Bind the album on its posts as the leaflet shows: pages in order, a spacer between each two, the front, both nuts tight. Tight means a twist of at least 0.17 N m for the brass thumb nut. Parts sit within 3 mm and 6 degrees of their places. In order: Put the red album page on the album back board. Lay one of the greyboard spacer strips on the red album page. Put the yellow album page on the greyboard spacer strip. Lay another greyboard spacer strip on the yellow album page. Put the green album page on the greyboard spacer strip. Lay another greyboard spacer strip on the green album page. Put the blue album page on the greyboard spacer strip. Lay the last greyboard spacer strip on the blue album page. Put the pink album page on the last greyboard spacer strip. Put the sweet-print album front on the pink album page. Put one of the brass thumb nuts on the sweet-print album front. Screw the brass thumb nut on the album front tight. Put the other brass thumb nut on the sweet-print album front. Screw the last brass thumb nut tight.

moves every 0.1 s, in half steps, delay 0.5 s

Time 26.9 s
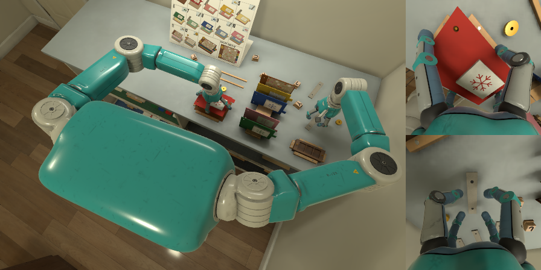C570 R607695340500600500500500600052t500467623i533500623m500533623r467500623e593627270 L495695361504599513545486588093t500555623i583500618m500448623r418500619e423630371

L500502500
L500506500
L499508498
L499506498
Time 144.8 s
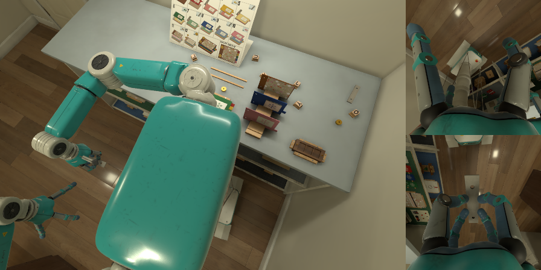C570 R371684286500600500410500457027t500480622i519500622m500520622r479500623e402627350 L360674239499600500406499534124t500569623i592500612m500431623r407500611e374628166

B505538496
B505538490
R503496501 B505538482
L503496501 B505537477
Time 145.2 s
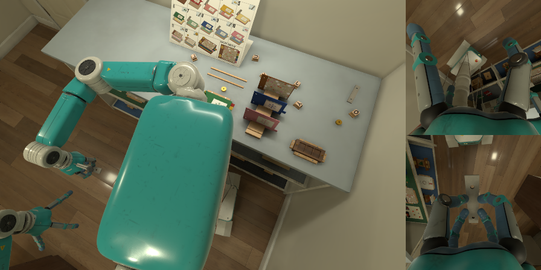C570 R369684281500600500412500452027t500480622i519500622m500520622r479500623e398627347 L360674234500600500404500528124t500569623i592500612m500431623r407500611e378628163

B505536473
B506535467
B506534462
B506533453
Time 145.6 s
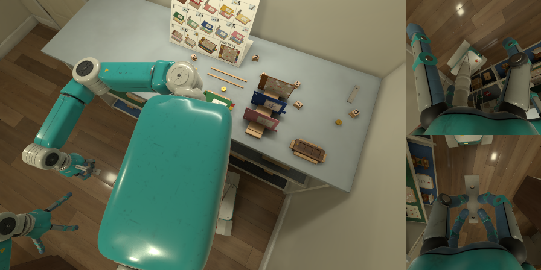C570 R369684282500600500412500452027t500480622i519500622m500520622r479500623e399627348 L360674235500600500404499529124t500569623i592500612m500431623r407500611e375628164

R502498503 B506531450
L501498502 B506529448
B507528441
B507526435
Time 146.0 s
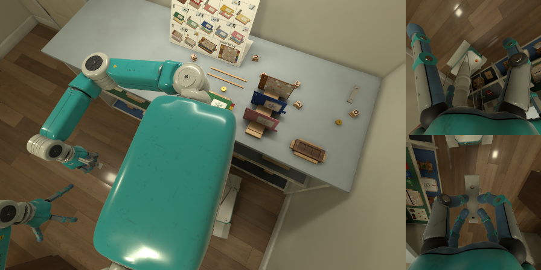C570 R370684288500600500409500459027t500480622i519500622m500520622r479500623e404627352 L358674242499600500406499535124t500569623i592500612m500431623r407500611e369628170

B507524428
R501498502 L501498502 B506522423
B505520420
B505517417
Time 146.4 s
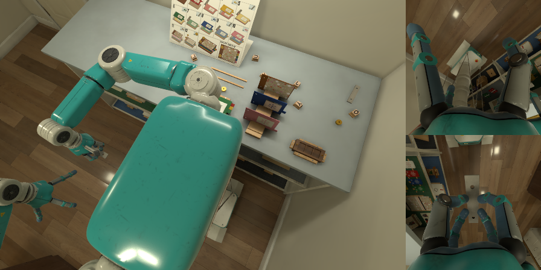C570 R374684301500600500404500472027t500480622i519500622m500520622r479500623e417627360 L355674257499600500413499549124t500569623i592500612m500431623r407500611e356628184

B505515416
R500498500 B504512411
R501498502500502500500 L501498502 B503509409
B503506411
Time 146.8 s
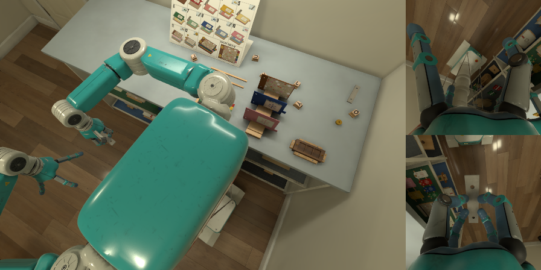C570 R383684320500600500400500494027t500480622i519500622m500520622r479500623e440627368 L354674281500600500425499567124t500569623i592500612m500431623r407500611e337628214

B504502414
L500498500 B504499413
R502498499 B504496413
B505493414
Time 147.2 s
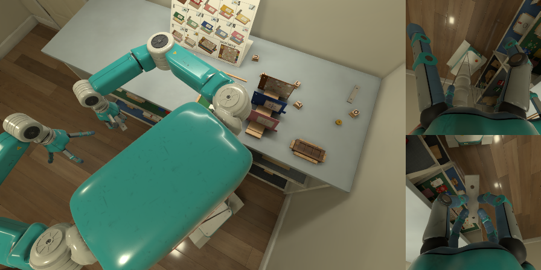C570 R394684336500600500401500515027t500480622i519500622m500520622r479500623e457627371 L358674304500600500441499580124t500569623i592500612m500431623r407500611e329628237

B506490419
B506487422
L502498499 B505485426
B505481436
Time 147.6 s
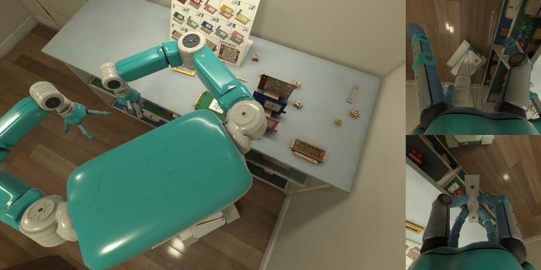C570 R412684351500600500408500540027t500480622i519500622m500520622r479500623e482627369 L369674329500600500463500593124t500569623i592500612m500431623r407500611e324628272

B504478438
R501498502 B504476442
B503473444
B503471452
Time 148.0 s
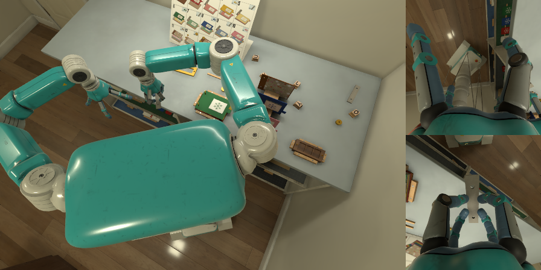C570 R438684364500600500425500566027t500480622i519500622m500520622r479500623e512627359 L391674356500600501493499600124t500569623i592500612m500431623r407500611e331628319

B502468459
B501466463
B501463467
B501461471
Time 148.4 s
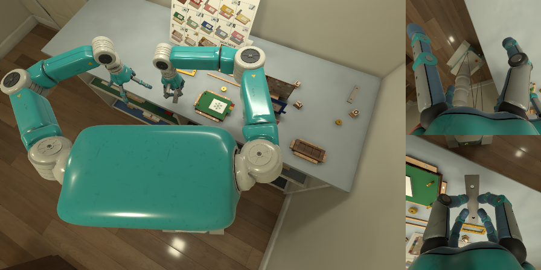C570 R459684369500600500441500581027t500480622i519500622m500520622r479500623e530627348 L411674372500600501515499599124t500569623i592500612m500431623r407500611e345628349

B500460479
B499458486
L495496496 B498457486
B497456488
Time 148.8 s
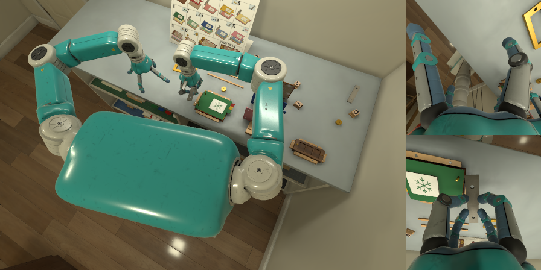C570 R475684371500600500456500590027t500480622i519500622m500520622r479500623e541627338 L428674381500600501532499595124t500569623i592500612m500431623r407500611e359628370

R499498498500498500500 B496455492
B496454491
hold
hold
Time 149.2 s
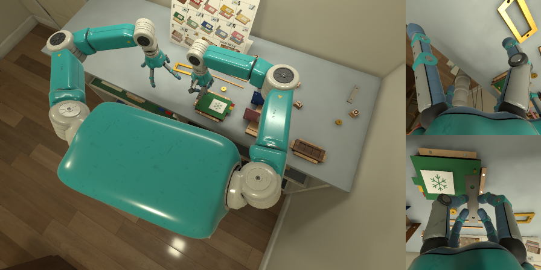C570 R484684371500600500465500594027t500480622i519500622m500520622r479500623e547627333 L439675387500600500541499591124t500569623i592500612m500431623r407500611e367628381

hold
hold
hold
hold
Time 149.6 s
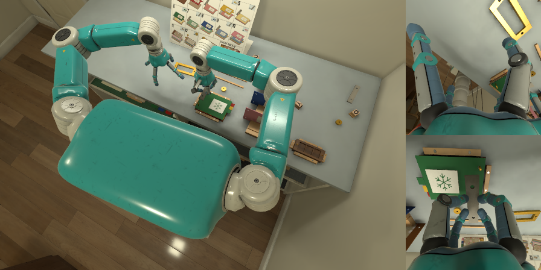C570 R486684371500600500467500594027t500480622i519500622m500520622r479500623e547627332 L441674388500600501543499590124t500569623i592500612m500431623r407500611e369628383

hold
hold
R499504494500502500500 B500500500
R497512488
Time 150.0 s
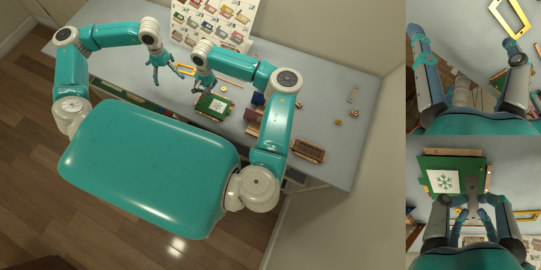C570 R486684371500600500467500594027t500480622i519500622m500520622r479500623e547627332 L441674387500600501543499590124t500569623i592500612m500431623r407500611e369628382

R496520486499504498500
R500520477499506498500 L503496498
R497516476499506498500
R496512489 L499498498
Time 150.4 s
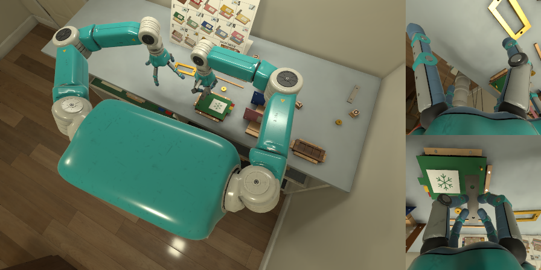C570 R487684371500600500467500594027t500480622i519500622m500520622r479500623e547627332 L442674387500600501543499590124t500569623i592500612m500431623r407500611e369628382

R496508498
R499500498 L499498498
R498496497 L496496498
hold
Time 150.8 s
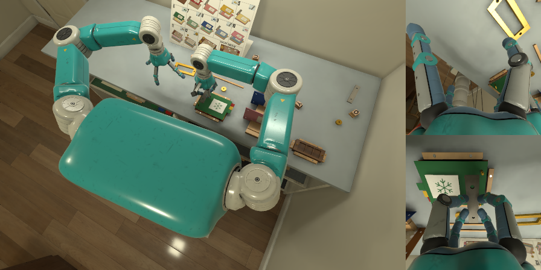C570 R486688368500600499469501595027t500480622i519500622m500520622r479500623e548630332 L442674388500600501543499590124t500569623i592500612m500431623r407500611e369628383

hold
hold
hold
hold
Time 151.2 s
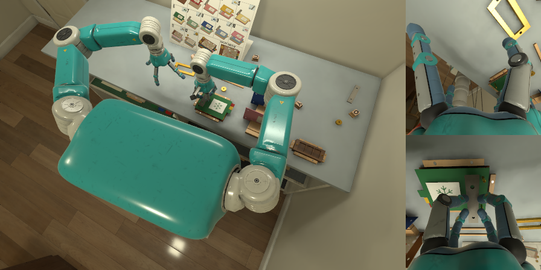C570 R486690366501600499471501596027t500480622i519500622m500520622r479500623e548631331 L442674387500600501543499590124t500569623i592500612m500431623r407500611e369628383

R497498499
R492500502
R489500502
R488500503
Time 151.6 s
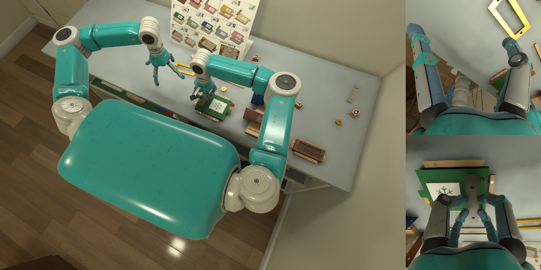C570 R486690366501600499471501596027t500480622i519500622m500520622r479500623e548631331 L442674388500600501543499590124t500569623i592500612m500431623r407500611e369628383

R488498503
R489498502
R489500502
R490500503501500502500
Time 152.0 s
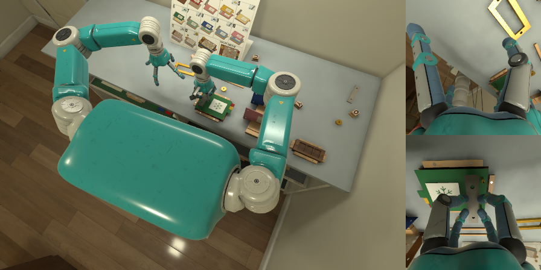C570 R485691367501600499471501596027t500480622i519500622m500520622r479500623e546631331 L442674388500600501543499590124t500569623i592500612m500431623r407500611e369628383

R490500503
R494502501
R496504498
R499502498
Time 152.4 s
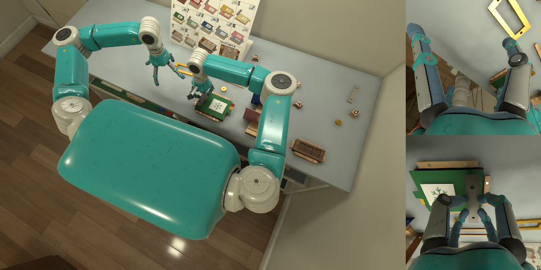C570 R483691367501600499471501596027t500480622i519500622m500520622r479500623e545631332 L442674388500600501543499590124t500569623i592500612m500431623r407500611e369628383

R499502498
R499502498
R499502498
R499502498
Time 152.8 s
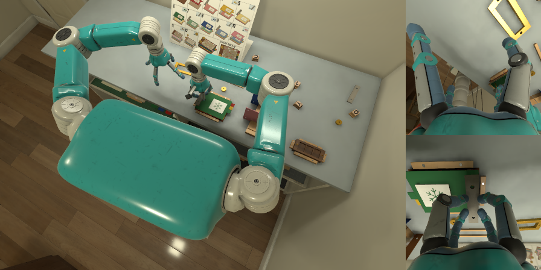C570 R481692368500600499471501596027t500480622i519500622m500520622r479500623e543632332 L442674388500600501543499590124t500569623i592500612m500431623r407500611e369628383

R499502498
R499502498
R499502498
R501504497
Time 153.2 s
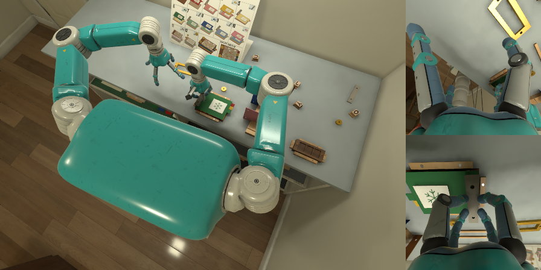C570 R481693368500600499471501596027t500480622i519500622m500520622r479500623e543633332 L442674388500600501543499590124t500569623i592500612m500431623r407500611e369628383

R501506497
R500508500
R500508500
R499498498
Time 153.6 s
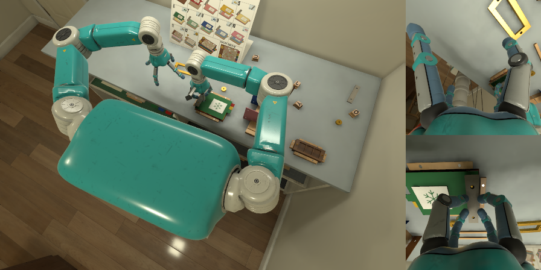C570 R481694368500600499471501596027t500480622i519500622m500520622r479500623e543633332 L442674388500600501543499590124t500569623i592500612m500431623r407500611e369628383

hold
hold
hold
hold
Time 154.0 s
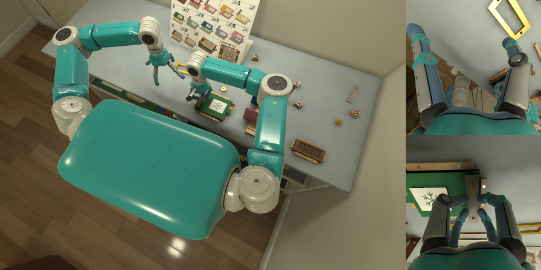C570 R481695368500600499471501596027t500480622i519500623m500520622r479500623e543634332 L442674388500600501543499590124t500569623i592500612m500431623r407500611e369628383

hold
hold
R499498498
R499504498
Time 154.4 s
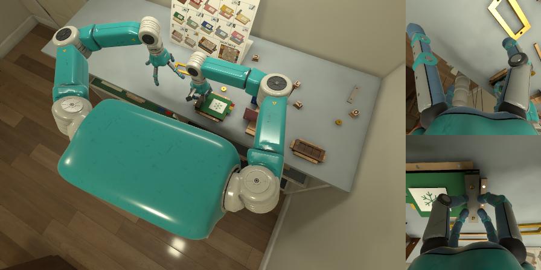C570 R481696368500600499471501596027t500480622i519500623m500520622r479500623e543634332 L442674388500600501543499590124t500569623i592500612m500431623r407500611e369628383

R499508498
R499508498
R499508498
R499508498
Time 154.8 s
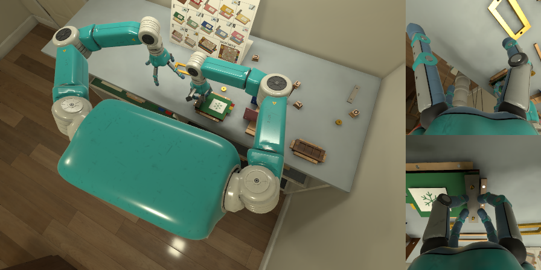C570 R481696368500600499471501596027t500480622i519500623m500520622r479500623e543634332 L442674388500600501543499590124t500569623i592500612m500431623r407500611e369628383

R499506498
hold
hold
hold
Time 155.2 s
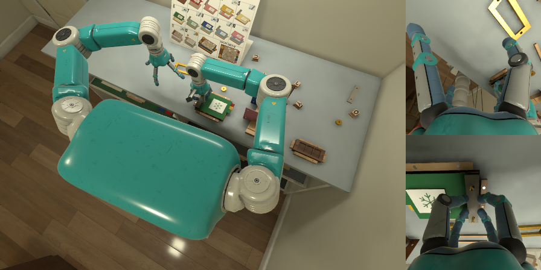C570 R481698368500600499471501596027t500480622i519500623m500520622r479500623e542636332 L441674388500600501543499590124t500569623i592500612m500431623r407500611e369628383

Rt500505498i490500496m500491497r510500496
Rt500500499i498500498m500498498r503500498
Rt500494500i506500500m500505500r496500500
Rt500493501i509500501m500507501r494500501
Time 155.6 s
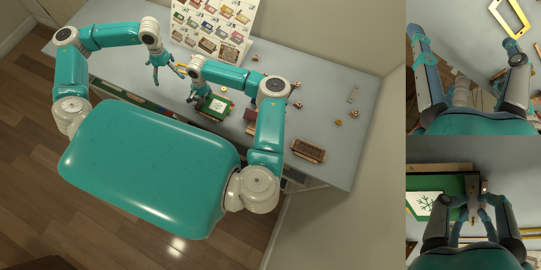C570 R481699368500600499471501596027t500480622i519500623m500520622r479500623e542636332 L441674388500600501543499590124t500569623i592500612m500431623r407500611e369628382

Rt500493501i509500501m500508501r493500501
Ri505500501m500505501
R501488497t500499500r498500500
R502472499
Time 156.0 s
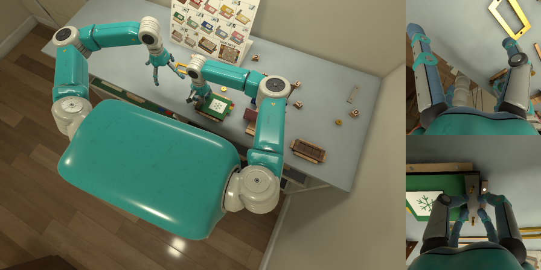C570 R481699368500600499471501596028t500479622i519500622m500520622r479500622e542636332 L441674388500600501543499590124t500569623i592500612m500431623r407500611e369628382

R520456495502500503500
R553446487504500507500i499500500r501500500
R587446481506500510500t500504500i495500500m500495500r505500500
R609454475506500515500
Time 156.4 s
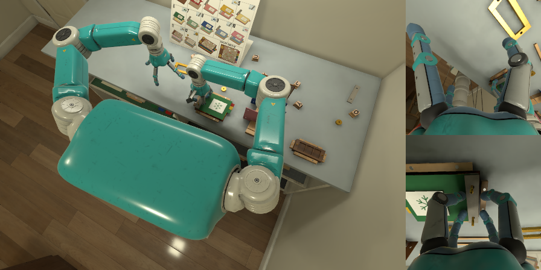C570 R481699368500600499471501596042t500472623i527500623m500528623r472500623e542636332 L441674388500600501543499590124t500569623i592500612m500431623r407500611e369628382

R619460474508500518500t500504500
R621462472508500518500t500502499i495500498m500496498r505500498e619484411
R619462474507500517500t500506498i490500496m500491497r510500497
R619460474507498517500t500501500i497500499m500498499r502500499
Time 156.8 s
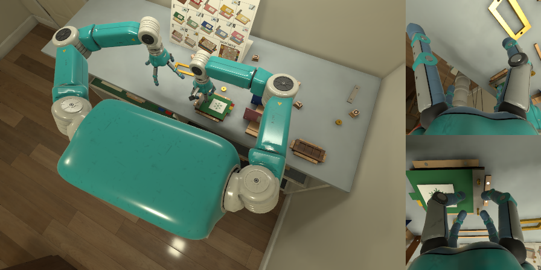C570 R488690367497600501471498596042t500472623i527500623m500528623r473500623e555632328 L441674388500600501543499590124t500569623i592500612m500431623r407500611e369628382

R621460472510498517500t500503500i495500499m500495499r505500499
R619460474510500517500t500498501i505500502m500504502r495500502
R619460474507500517500t500498501i505500502
R619462474507500517500
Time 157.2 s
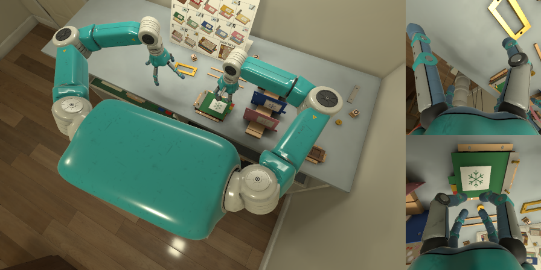C570 R510682362485599507472489595033t500477623i522500623m500523623r477500623e575630315 L442674388500600500543499590124t500569623i592500612m500431623r407500611e369628383

R616472476509500515500
R610486477509498515500e519486419
R578504482506498510500
R536522490503500505500
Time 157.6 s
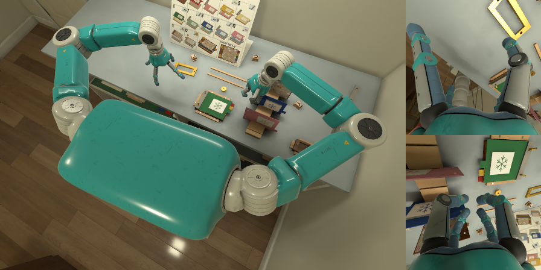C570 R539673356471595514473478594027t500479622i519500622m500519622r481500622e595625286 L441674388500600501543499590124t500569623i592500612m500431623r407500611e369628383

R510526497
hold
R499500498
hold
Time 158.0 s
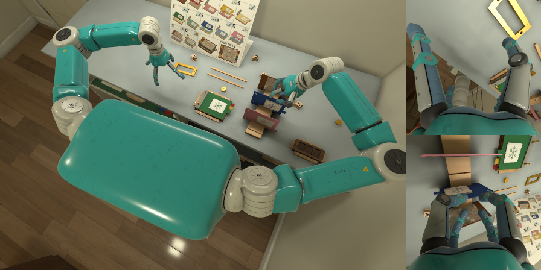C570 R563668351461590520476469592032t500477623i522500623m500522623r478500623e600622269 L441674388500600501543499590124t500569623i592500612m500431623r407500611e369627382

hold
hold
hold
R498510501
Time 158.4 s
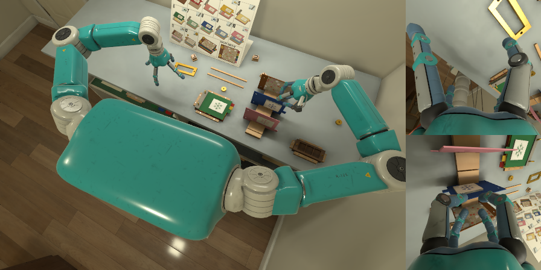C570 R565673351459589521476468592032t500477623i522500623m500522623r478500623e600624269 L441674388500600500543499590124t500569623i592500612m500431623r407500611e369627382

R499526505
R499530505
R498526501
R499524498
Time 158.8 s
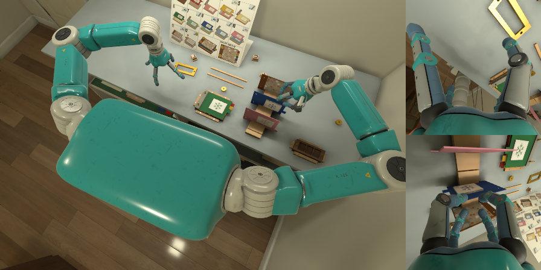C570 R565673351460589521476468592032t500477623i522500623m500522623r478500623e600624269 L441674388500600501543499590124t500569623i592500612m500431623r407500611e369627382

R499524498
R499514498
hold
hold
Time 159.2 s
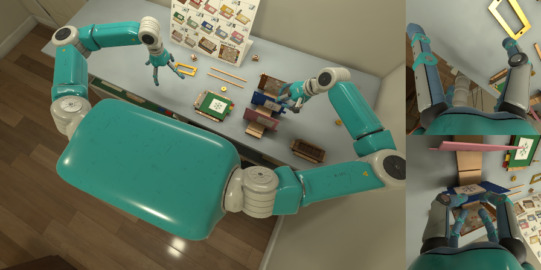C570 R565677352460589520476468592032t500477623i522500623m500522623r478500623e600626270 L441674388500600501543499590124t500569623i592500612m500431623r407500611e369627382

Rt500504500i496500500m500496500r504500500
Rt500505500i495500500r505500500
Rt500505500i495500500m500495500r505500500
Rt500505500i495500500m500495500r505500500
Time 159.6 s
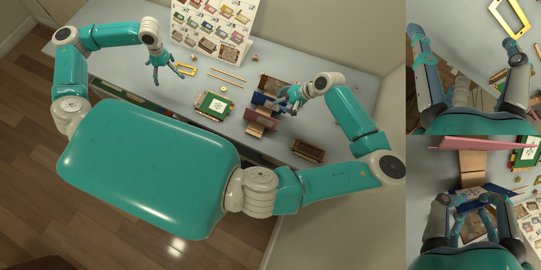C570 R565682352460589521476468592032t500477623i522500623m500522623r478500623e600629270 L441674388500600501543499590124t500569623i592500612m500431623r407500611e369627382

Rt500505500i495500500m500495500r505500500
Rt500505500i495500500m500495500r505500500
Rt500505500i494500500m500495500r505500500
Rt500505500i494500500m500495500r505500500
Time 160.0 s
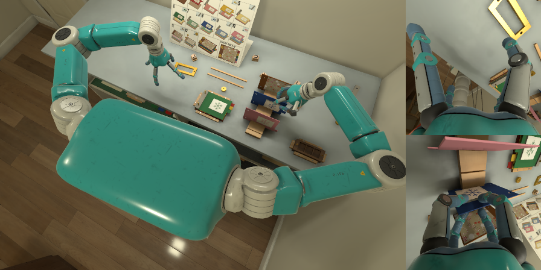C570 R565682352460589521476468592025t500481623i519500623m500519623r481500623e600629270 L441674388500600501543499590124t500569623i592500612m500431623r407500611e369627382

Rt500505500i494500500m500495500r506500500
Rt500505500i494500500m500495500r506500500
Ri494500500m500494500r502500500
Rt500502498i495500497m500496497r505500497
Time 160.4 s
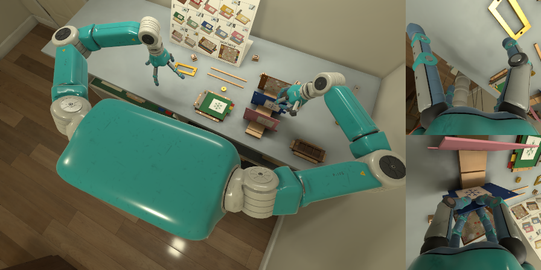C570 R565682352460589521476468592014t500487623i514500623m500514623r486500623e600629270 L441674388500600501543499590124t500569623i592500612m500431623r407500611e369627382

Rt500506496i489500493m500490494r511500494
Rt500510493i484500489m500486490r516500490
Rt500510494m500486491
hold
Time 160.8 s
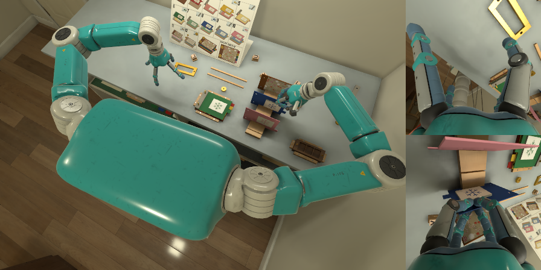C570 R565682352460589521476468592005t500492624i509500625m500510624r490500624e600629270 L441674388500600501543499590124t500569623i592500612m500431623r407500611e369627382

hold
R500476500
R498454501
R487430505
R470418513 L504494495502500499500
R445414528 L528484481510500494500
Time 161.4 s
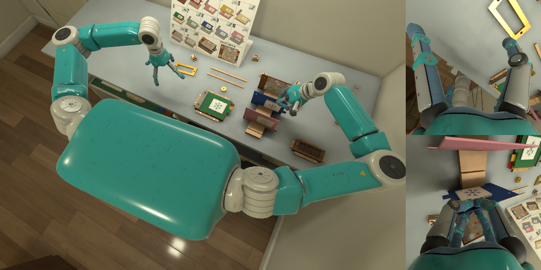C570 R565682352460589521476468592002t500493622i507500623m500508622r492500623e600629270 L441674388500600501543499590124t500569623i592500612m500431623r407500611e369627382

R423418539495500503500e484474567 L556472465522502489500
R406432542480500510500 L580460450531502486500
R400448539465500519500 L594452442536500483500
R407472532453500523500 L600448438539500479500
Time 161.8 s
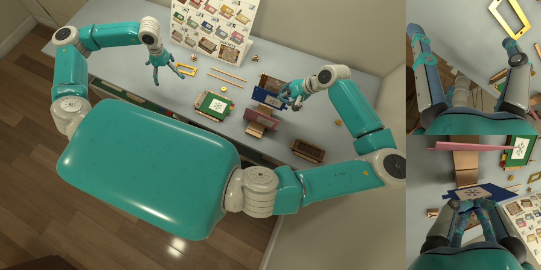C570 R562669353460589521476468592002t500493622i507500623m500508622r492500623e599624272 L442674387500600501543499590124t500569623i592500612m500431623r407500611e369627382

R417494524446500527500 L601450435539502479500e617456505
R421504519443500529500 L601448435539502479500e626434493
R426506516446500530500 L602450437540500481500e633416477
R438506513453500526500 L605464442534500482500e631422462
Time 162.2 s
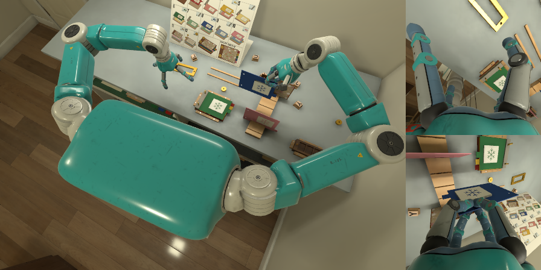C570 R546656361455589512478476595002t500493622i507500623m500508622r492500623e596621284 L455668380508598518543480588124t500569623i592500612m500431623r407500611e377627385

R451504511463500520500 L608476450530502484500e624438450
R471500506480500510500 L593494465520502490500e598468454
L570512481
R499496498500502500500i485499490m500488493r514499492 L540510493501500497500
